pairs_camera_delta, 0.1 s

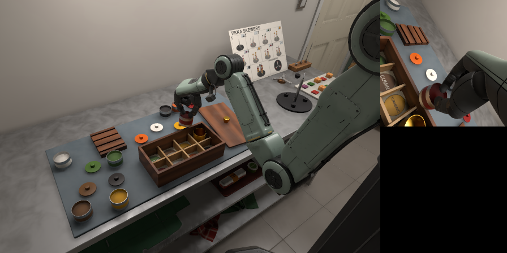R -11 -54 932, -4 68 73, -89 -35 29, 2, tips 21 41 147, 21 72 148, 8 53 89, -13 48 80. Base. Camera 704, 5 -77 -64

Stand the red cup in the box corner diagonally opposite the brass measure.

position x=-21 y=+27 z=-41 rotation rx=-0.5 ry=-3.6 rz=-2.8 grip=+76 thumb thumb_x=-2 thumb_y=-52 thumb_z=+0 index index_x=-7 index_y=+48 index_z=+0 middle middle_x=+0 middle_y=+0 middle_z=+0 ring ring_x=+0 ring_y=+0 ring_z=+0 | base forward=+0 left=+0 turn_left=+0.0
